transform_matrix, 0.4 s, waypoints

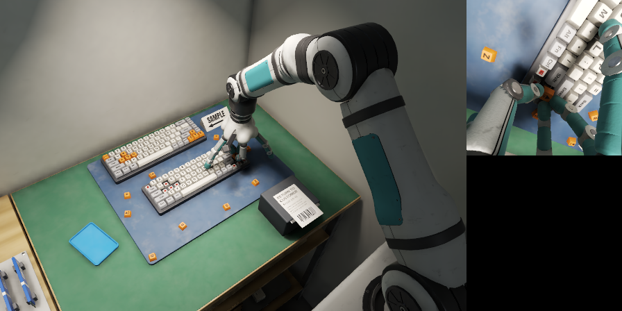R 641 -132 55, 0 0 -100, 90 -43 0, 12, tips 0 -15 146, 97 -32 141, 9 13 147, -7 10 145, -96 -31 141. Base. Camera 107 382 895, 48 -45 -75, -63 -77 5
matrix: 0.426 0.905 0.004 0.641 0.905 -0.426 0.000 -0.132 0.002 0.003 -1.000 0.055; gripper: 0.012; thumb: 0.000 -0.015 0.146; index: 0.097 -0.032 0.141; middle: 0.009 0.013 0.147; ring: -0.007 0.010 0.145; little: -0.096 -0.031 0.141
base: 0.000 0.000 0.000

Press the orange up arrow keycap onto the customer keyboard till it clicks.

matrix: 0.427 0.904 0.004 0.641 0.904 -0.427 0.001 -0.131 0.002 0.003 -1.000 0.059; gripper: 0.016; thumb: 0.000 -0.017 0.146; index: 0.103 -0.034 0.137; middle: 0.010 0.014 0.147; ring: -0.009 0.013 0.145; little: -0.102 -0.033 0.137
